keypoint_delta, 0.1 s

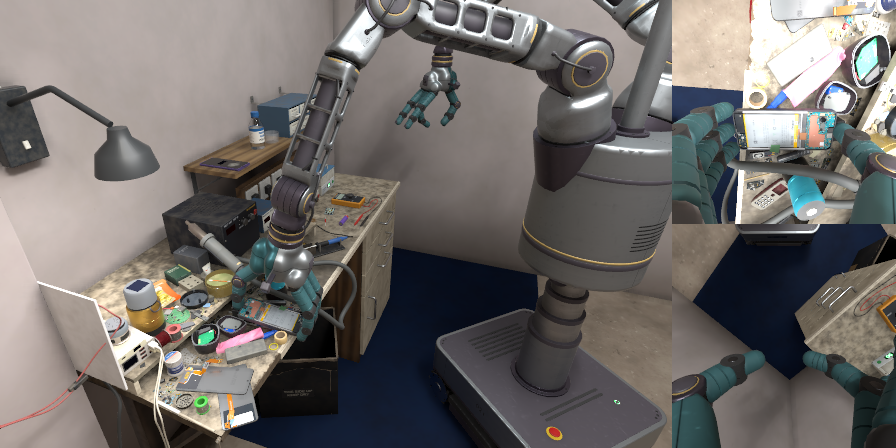R 427 445 1757, 0 100 0, -92 0 -39, 58, tips 0 -44 219, 37 164 207, 0 42 222, -37 164 207. L -171 701 829, -21 98 6, -95 -22 21, 162, tips 0 96 232, 37 -92 234, 0 -95 235, -37 -91 234. Camera 1503, 0 47 88, 100 1 0

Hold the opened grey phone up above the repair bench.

R500500500504500502496500498t500500501i500500500m500500500r500500500 L500500500517504497484496504t500478501i500514501m500508501r500514501
